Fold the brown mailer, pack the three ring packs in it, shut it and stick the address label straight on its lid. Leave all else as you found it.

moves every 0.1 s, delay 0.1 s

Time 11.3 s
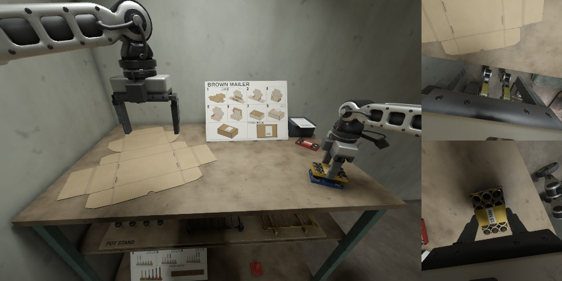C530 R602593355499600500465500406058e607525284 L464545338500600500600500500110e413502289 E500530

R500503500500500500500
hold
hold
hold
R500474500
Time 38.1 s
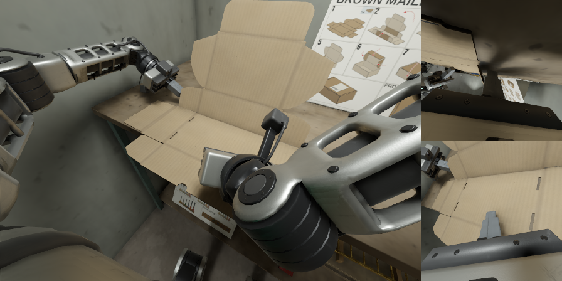C545 R507567306486561578596527496000e570488273 L482564362576554464545496589000e412531316 E520545

L495487475502497501500
L500489475503497502500
L506493475505496503500
L511499476507494503500
L515504478508493503500
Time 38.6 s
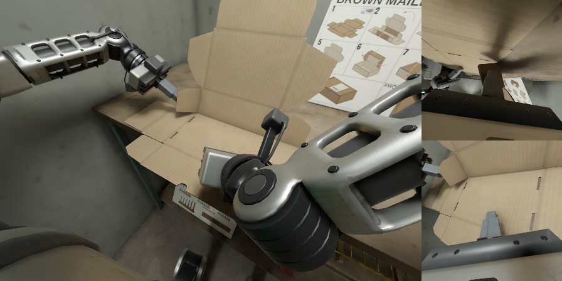C545 R507567306486561578596527496000e570488273 L481558349576559472540492591000e398528306 E520545

L518507481509493504500
L522509486509493504500
L525511492510493504500
L526512498509494503500
L527512504507496502500e511494512
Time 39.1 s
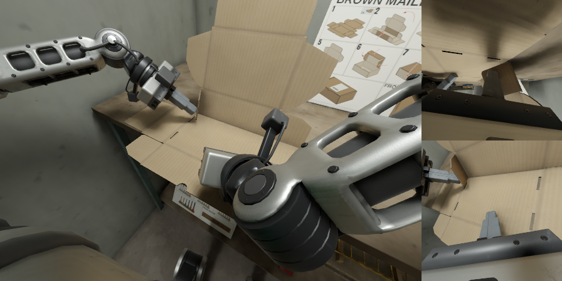C545 R507567306486561578596527496000e570488273 L493562340573568496527476593000e394528302 E520545

L521510506504497501500
L510505504
L502502502
hold
L496487499
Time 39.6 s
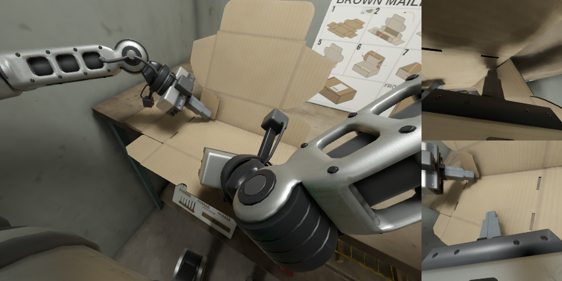C545 R507567306486561578596527496000e570488273 L499565341573569502524472593000e397526305 E520545

L488463494
R504504500492503498500 L478448492
R510487503487508496500 L469450494
R515475509483513495500 L457462500
R518476511479518494500 L445477507
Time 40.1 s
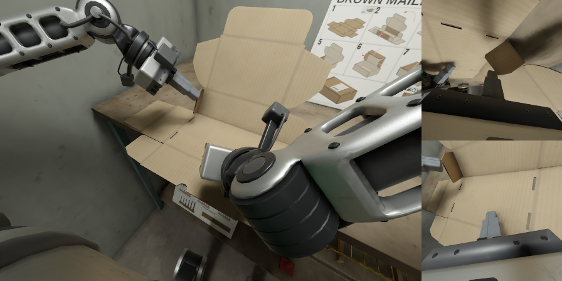C545 R510563307494570571596522486000e573482267 L488544338573569502524472593000e390524296 E520545

R520483512476520493500 L453491509
R522487512475521493500 L476499505
R518490508481516495500
R508496503491508498500
hold
